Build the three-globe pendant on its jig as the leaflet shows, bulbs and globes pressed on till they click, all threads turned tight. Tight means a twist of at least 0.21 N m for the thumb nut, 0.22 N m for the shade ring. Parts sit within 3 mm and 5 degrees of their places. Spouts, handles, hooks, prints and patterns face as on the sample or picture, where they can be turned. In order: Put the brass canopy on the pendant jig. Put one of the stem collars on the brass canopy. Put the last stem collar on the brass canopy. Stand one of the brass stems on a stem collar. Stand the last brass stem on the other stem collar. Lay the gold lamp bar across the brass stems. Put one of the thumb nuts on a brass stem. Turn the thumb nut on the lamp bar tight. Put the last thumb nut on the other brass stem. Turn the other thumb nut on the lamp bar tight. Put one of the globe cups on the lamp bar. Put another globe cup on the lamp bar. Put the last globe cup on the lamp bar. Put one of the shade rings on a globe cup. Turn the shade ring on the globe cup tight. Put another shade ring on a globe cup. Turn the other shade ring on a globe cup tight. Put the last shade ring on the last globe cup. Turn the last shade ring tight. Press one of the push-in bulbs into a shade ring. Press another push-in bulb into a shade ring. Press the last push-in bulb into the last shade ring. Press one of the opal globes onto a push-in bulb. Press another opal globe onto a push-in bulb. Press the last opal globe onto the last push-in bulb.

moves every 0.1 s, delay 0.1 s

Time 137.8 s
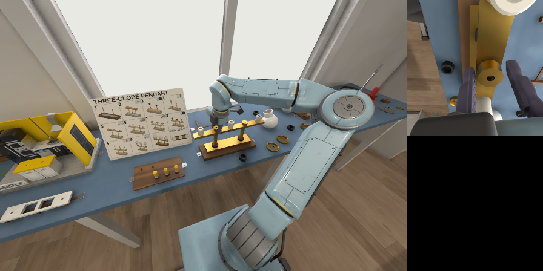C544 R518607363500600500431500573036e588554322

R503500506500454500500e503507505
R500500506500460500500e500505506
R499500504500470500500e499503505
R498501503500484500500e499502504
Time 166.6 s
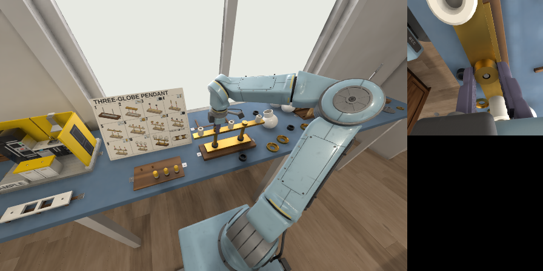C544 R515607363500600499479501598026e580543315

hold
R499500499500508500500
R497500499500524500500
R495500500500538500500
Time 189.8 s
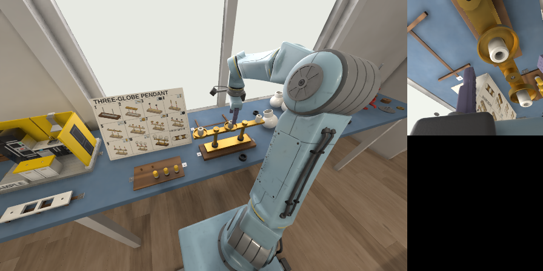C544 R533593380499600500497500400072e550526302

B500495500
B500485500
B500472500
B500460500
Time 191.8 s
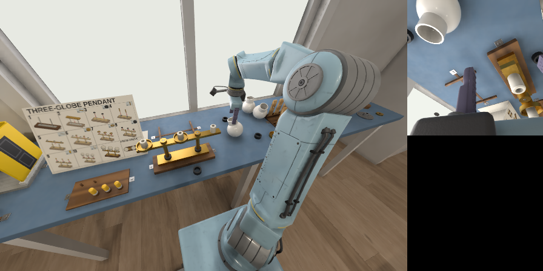C544 R533593380499600500497500400072e550526302

R509498502500497500500
R521505505500492500500
R533515508500485500500
R543523511500478500500
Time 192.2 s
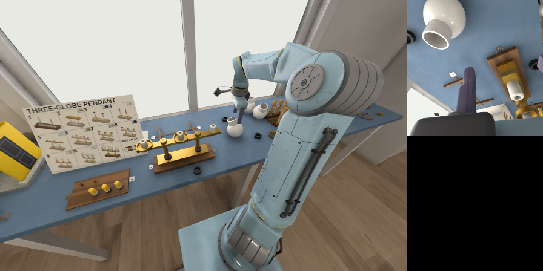C544 R541595382499600500510500401072e554528304

R549528512500472500500e533514513
R551531512500468500500e538518514
R552532513500466500500e538521514
R551533513501465499500e537523514
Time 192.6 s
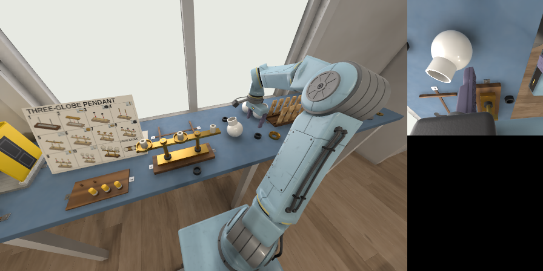C544 R563608388499600499554500416072e569535310

R551533513501465499500e537525513
R550533512500466499500e536527513
R549535512500468499500e535529513
R544534511500474500500
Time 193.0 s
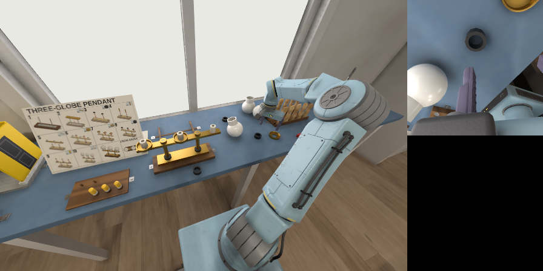C544 R585624393500600499588500453072e586547315

R538531509500480500500
R526524507500488499500
R514515504501495499500
R504507502
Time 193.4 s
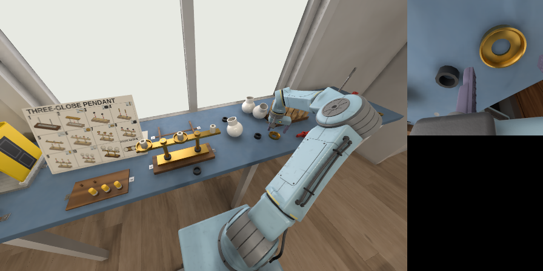C544 R597634396500600499596500472072e593556319

hold
R500500500
hold
hold
R500502500
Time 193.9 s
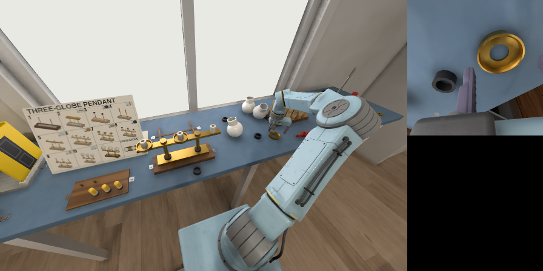C544 R597635396500600500596500472072e593556319

R500506499
R500513499
R500518499
R500517500
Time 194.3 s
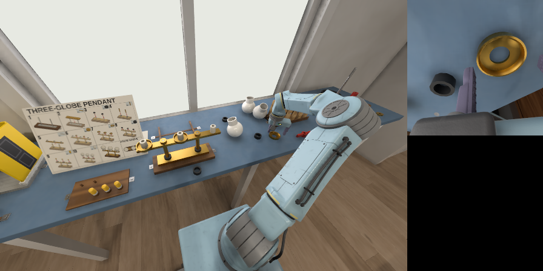C544 R597639395500600500596500472072e594558320

R500512500e505508503
R501506500
R503502499
hold
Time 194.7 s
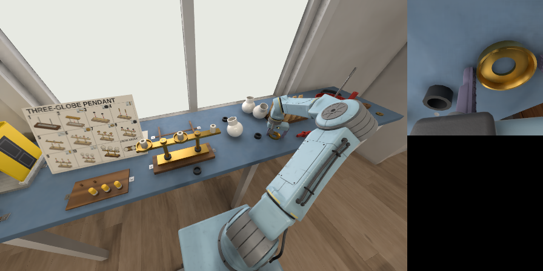C544 R598643395500600500596500472072e596560320

hold
R500500500499500500471
hold
hold
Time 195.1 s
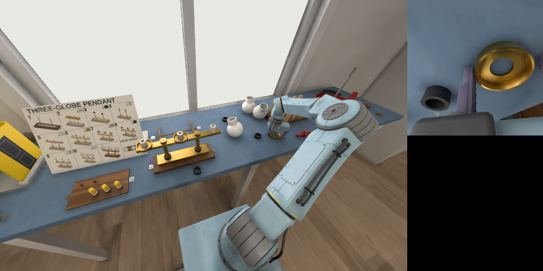C544 R598643395500600499596499472064e596560321

hold
hold
hold
hold
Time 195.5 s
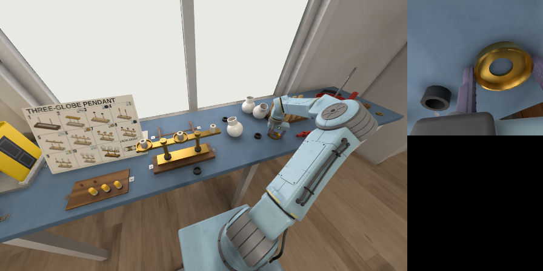C544 R598643395500600499596499472061e596560321

hold
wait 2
R500493500500501500500
R498484500500504500500
R490472497500512500500
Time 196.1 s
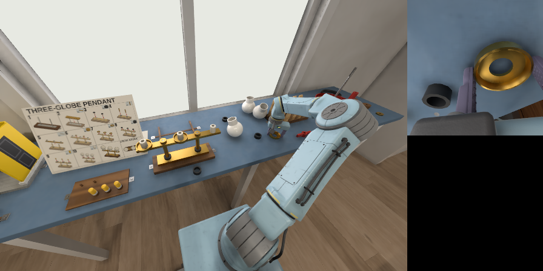C544 R598640395500600499595499469061e595558320

R480462495500520500500
R469457491500529500500e475470487
R462458489500536500500e471469485
R456461488500541500500
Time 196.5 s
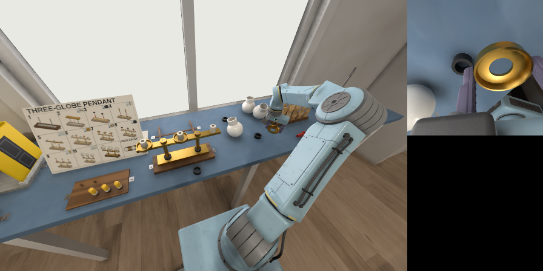C544 R586623392500600500574500433061e584546315

R452464487500542500500
R451467486500543501500
R450470486500543501500e463476485
R448473486499540501500e464480486
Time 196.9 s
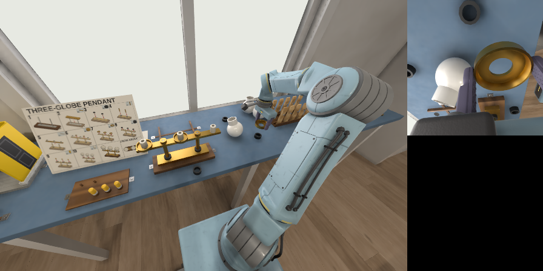C544 R564608386500600500519500402061e567533308

R446475485499536501500e464483486
R444477485500529500500e466485485
R444481485500521500500e470488486
R444485484500512500500e474491488
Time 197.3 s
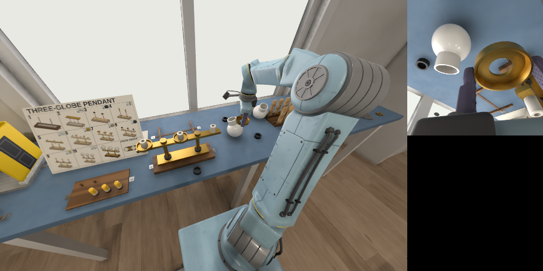C544 R541598380500600500475500403061e552527302

R444488484
R447493485
R454498488
R468503491
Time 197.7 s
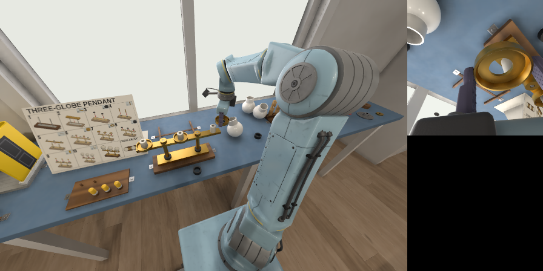C544 R518595374500600500471500404061e543524299

R481506495
R492505498
hold
hold
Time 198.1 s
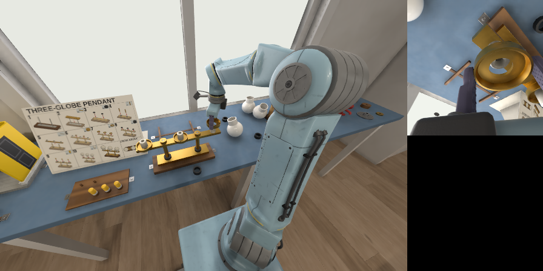C544 R513596372500600500471500404061e542524299

hold
R500503500499500501500
R499506500
R500509500500500501500
R500511500
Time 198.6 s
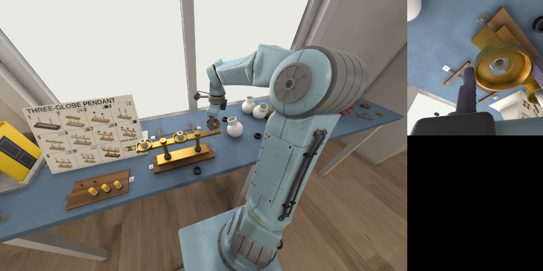C544 R513598372499600499471499404061e542525300

R500513500
R500515500
R500515500
R500512500e505502507
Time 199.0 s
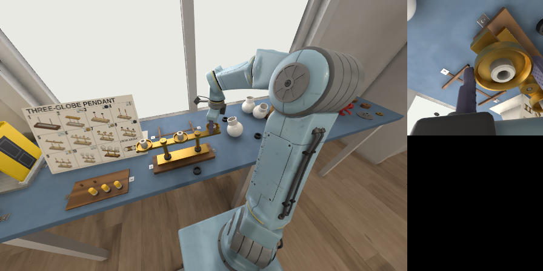C544 R513604372499600500471499404061e543525302

R500507500
hold
hold
hold
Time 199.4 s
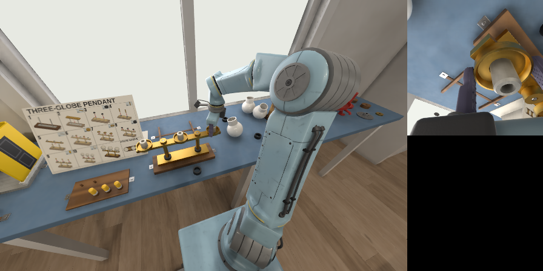C544 R513607372499600500471499404061e544526303

hold
R500500500500500500510
hold
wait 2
R500500501
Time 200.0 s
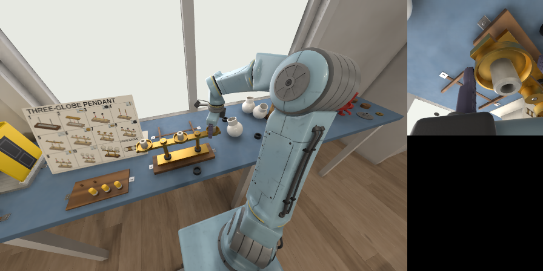C544 R513607372499600500471499404071e544526303

R501500503
R502499503
R501499502
hold
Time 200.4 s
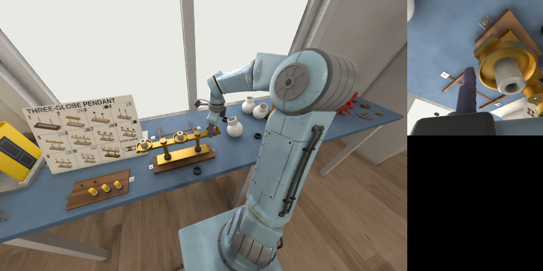C544 R513607373499600500471499404071e544526304

hold
hold
R500494500
R500485501500499500500
R502475505500494500500
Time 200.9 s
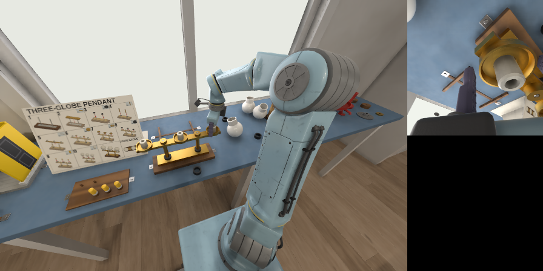C544 R513604374499600500472499404071e544526303

R504470513500487500500
R508475528500478500500
R513485542500470500500
R516499553500462500500e521527549
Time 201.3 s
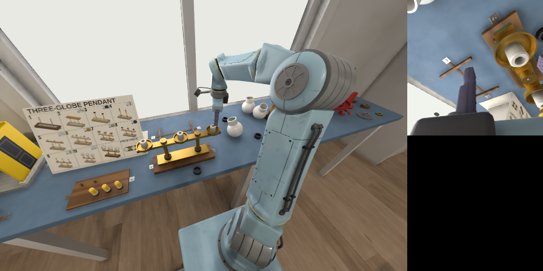C544 R517593385498600499503499400071e547529310

R517511555501457499500e520534554
R516521554501456499500e516537551
R514527550501455500476
R514532547501455500500
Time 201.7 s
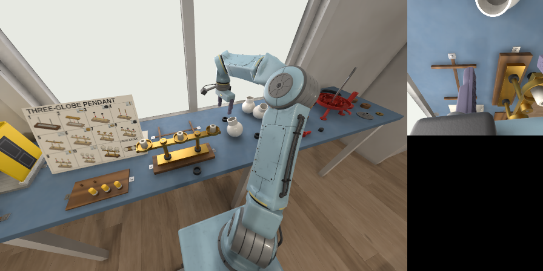C544 R523600407499600499563500422071e554544332

R514536545501455499500
R512541542501457499500
R511545539501459500500
R510547532501465500500e503541530
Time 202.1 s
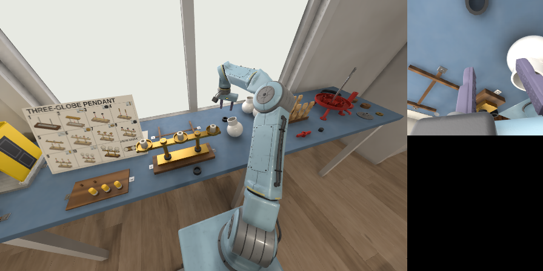C544 R529617425500600499597500476047e555561348

R508545524501472499500e504536523
R504536515501482499500
R501524508501492500500
R500512503
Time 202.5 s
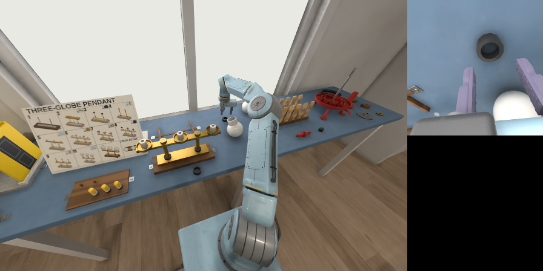C544 R531632432500600500600500505047e556573355

R501504500500500500500
R500501500
hold
hold
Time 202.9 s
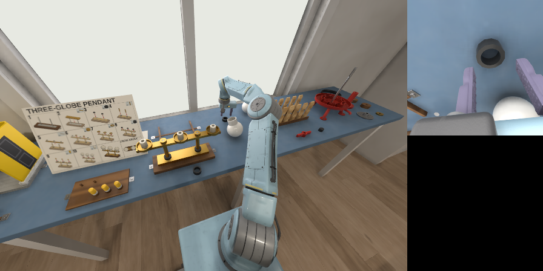C544 R531633432500600500600500505047e556573355

R500507500
R500515500500501500500
R500519500
R500519500500501500500
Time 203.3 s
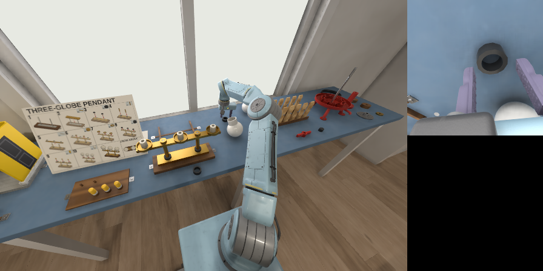C544 R531638432500600500600500504047e557575356

R501512500
R503505500
hold
hold
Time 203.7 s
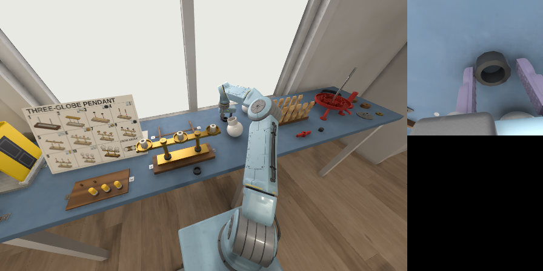C544 R532642432500600500600500503047e558576357

R500500500500500500471
hold
hold
hold
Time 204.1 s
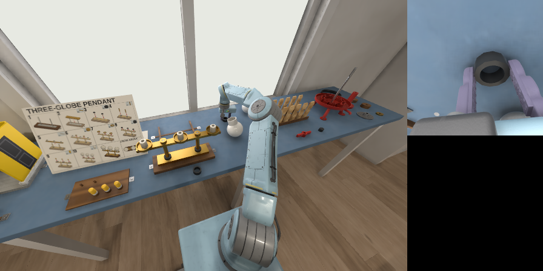C544 R532642432500600500600500503038e558576357

hold
hold
hold
hold
R500493500500498500500
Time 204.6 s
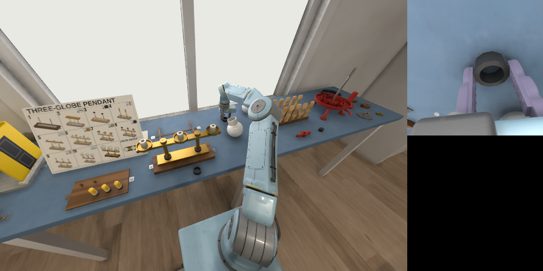C544 R532642432500600500600500503038e558576357

R498483498500494500500
R493471490500481500500
R488462481500468500500e502475485
R483459473500459500500e504471481
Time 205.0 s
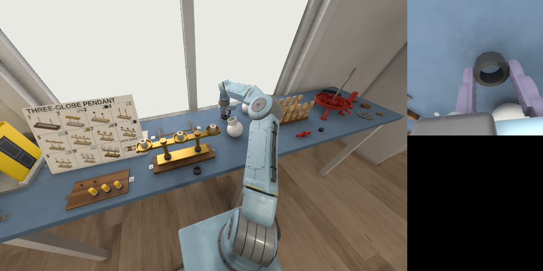C544 R530633429500600500597500523038e558569353

R480462469500454500500e504471479
R478467468500451500500e503473480
R479471468500451500500e503477481
R478474468500451500500e503479482
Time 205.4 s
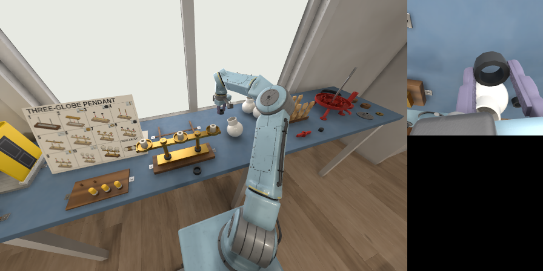C544 R521617416500600500560500580038e559557344

R479477468500451500500e502482483
R479480469500451500500e502484484
R479481469499451500500e501486485
R479482468499451500500e501487486
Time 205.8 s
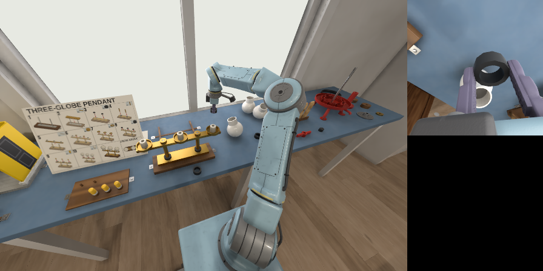C544 R512607403500600500490500600038e560550337

R478483467500451500500e501488487
R478483466500451500500e501489487
R477485466500451500500e500491489
R476487465499452500500e499492491
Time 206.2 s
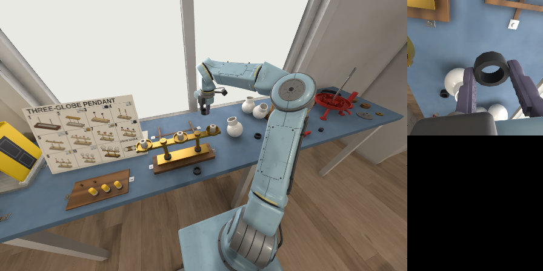C544 R502600388501600500426500567038e560545331

R474487462499451500500e498493492
R473489459499451500500e498494493
R471491457500452500500e496495495
R470495456500456500500e494496498
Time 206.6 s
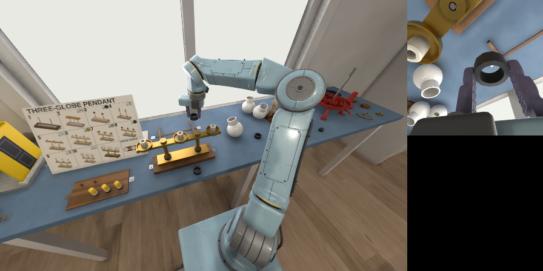C544 R490595371501600500400501499038e559542328

R473499459499465500500
R480503471499479500500
R488506484499492501500
R495505493
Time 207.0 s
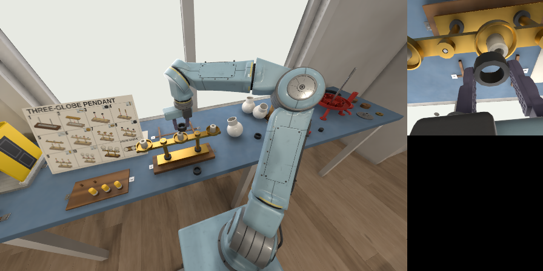C544 R480595356501600500410501456038e556542328

hold
hold
hold
R499502501501500500500
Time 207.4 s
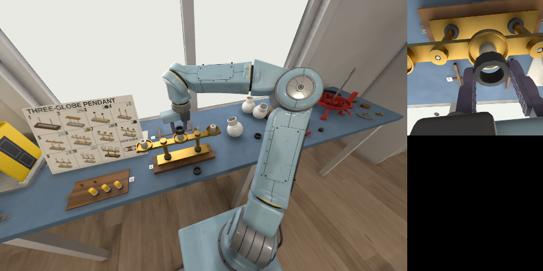C544 R479596355500600499410500456038e556542328

R499505501501500499500
R499507501
R500508500
R500510500
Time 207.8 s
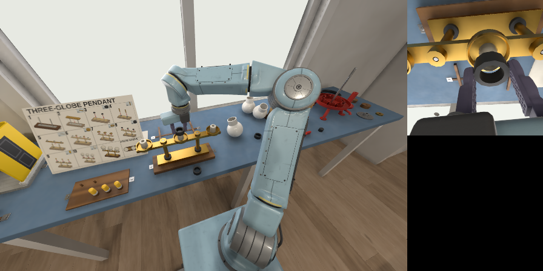C544 R479598355501600500410501456038e556542329

R500513500
R500512500
R500514500
hold
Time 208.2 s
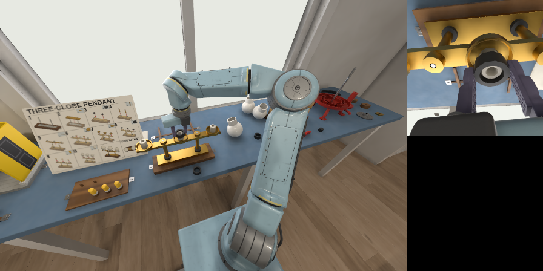C544 R479603355501600500410501456038e556544331

hold
hold
R501501498501512500500e501499498
R502501496501526500500
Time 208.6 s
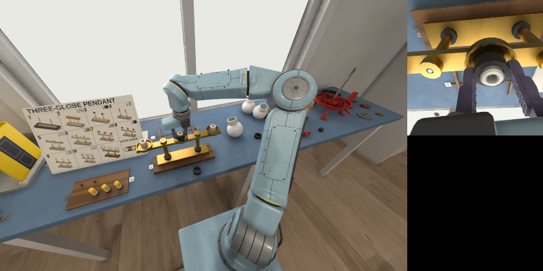C544 R479604355501600500407501462038e556544331

R501501494500538500500
R501501492500545500500
R499501492500549500500e495487484
R498501492500551500500e492487484
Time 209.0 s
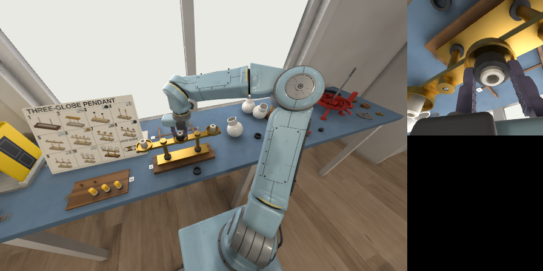C544 R479604352501600500403501524038e555539325

R496501492500552500500e490486483
R495501493500553500500e487486482
R493501494500554500500e484486481
R492501496500554500500e482487481
